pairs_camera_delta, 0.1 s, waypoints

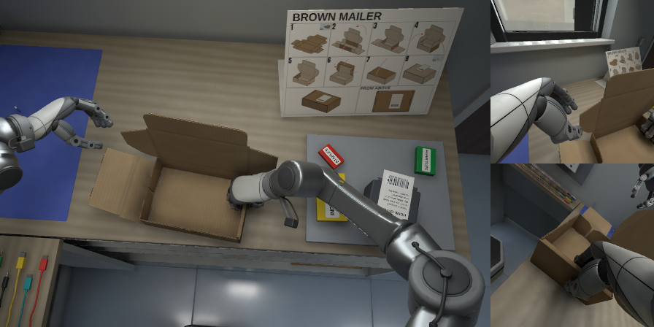R 1 105 1007, 0 33 94, -99 -10 3, 3, tips 17 41 134, 26 60 135, 7 59 135, -11 58 131. L -313 -66 850, 56 36 74, -20 93 -30, 33, tips 14 -26 135, 25 -75 136, 7 -76 135, -12 -77 132. Base. Camera 1882, 0 -33 -94

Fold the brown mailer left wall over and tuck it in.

R: position x=+0 y=+0 z=+1 rotation rx=+0.0 ry=-0.1 rz=-0.5 grip=-3 thumb thumb_x=+5 thumb_y=+41 thumb_z=-23 index index_x=-5 index_y=-24 index_z=-12 middle middle_x=-2 middle_y=-12 middle_z=-6 ring ring_x=+0 ring_y=-7 ring_z=-3 | L: position x=+33 y=+18 z=+35 rotation rx=-0.9 ry=-2.0 rz=-5.8 grip=+1 thumb thumb_x=+0 thumb_y=+0 thumb_z=+0 index index_x=+0 index_y=-1 index_z=+0 middle middle_x=+0 middle_y=+1 middle_z=+0 ring ring_x=+0 ring_y=+0 ring_z=+0 | base forward=+0 left=+0 turn_left=+0.0
